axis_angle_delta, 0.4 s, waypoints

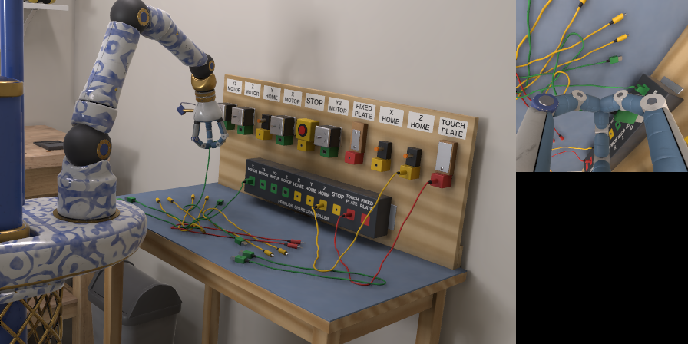R 532 117 194, 20 -1 -98, 97 -10 20, 0, tips 0 -10 132, 6 1 132, -7 3 132. Base. Camera -687 -1415 582, 66 72 -23, 74 -66 7

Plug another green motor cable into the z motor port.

position: 3.2 7.3 2.3; rotation: 0.03 -0.37 0.93 0.4; thumb: 0.0 0.2 -0.1; index: -0.5 -0.1 -0.3; middle: 0.5 -0.2 -0.3
base: 0.0 0.0 0.0
